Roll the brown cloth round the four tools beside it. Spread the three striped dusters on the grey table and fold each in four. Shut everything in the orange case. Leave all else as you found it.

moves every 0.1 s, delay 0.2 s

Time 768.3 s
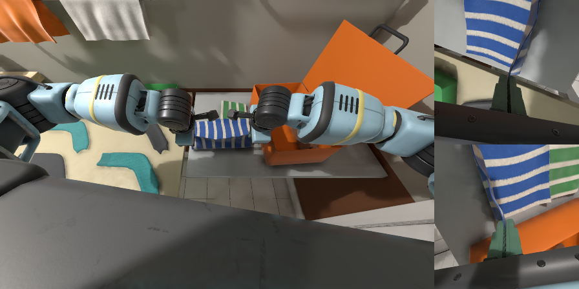C557 R532608327499594534498466594002e604551281 L477607326500594534502534406002e401549306 E509557

R501516479500500499500 L500516479
R501515481501500499500 L501515481
R500514482502500500500 L501514482501500500500
R500513483502500500500 L500513483502500500500
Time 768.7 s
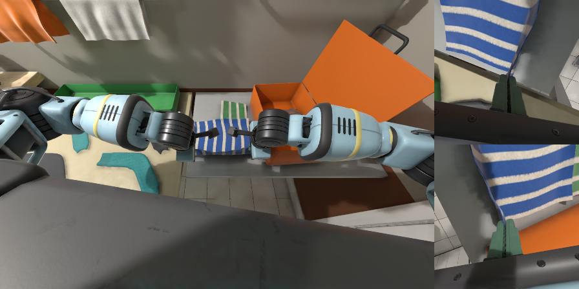C557 R532614318500594534498466594002e606556279 L477614317500594534502534406002e402554305 E509557

R500512483502500500500 L500512483503500500500
R501512484502500500500 L500512484
R501511487502500500500 L501511486502500501500
R500510489502500500500 L501510489502500500500
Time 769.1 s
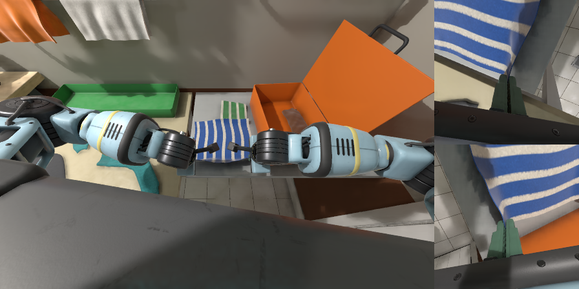C557 R532620310499593537498463593002e607560276 L477620309500593537502537407002e403559304 E509557

R500509491502500500500 L500509491502500500500e504505500
R500508493 L499508493
R500506495501500500500 L500506495501500500500
R500504497 L500504497
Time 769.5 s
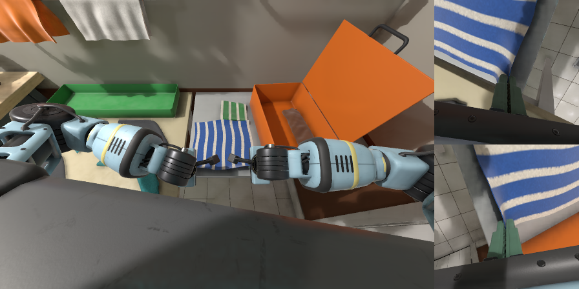C557 R532624306499592540498460592002e608563275 L477624305500592540502540408002e405562304 E509557

R500502499
hold
hold
L500500500
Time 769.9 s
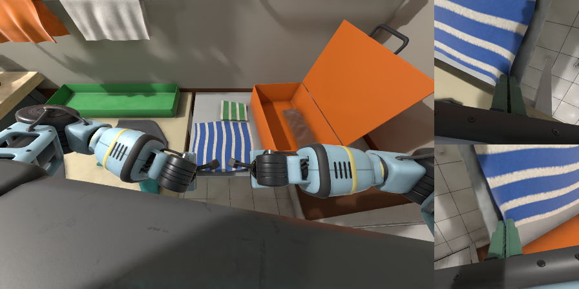C557 R532626305499592540498460592002e608564274 L477626304500592540502540409002e405563304 E509557

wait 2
R500501497497500500500 L500502497497500500500
R499502494494500500511 L500503495493500500511
R499501493493500500500e499495503 L500501494493500500500
R499500492494500500513 L501499493494500500515
R500500491495500500500 L501499491495500500500
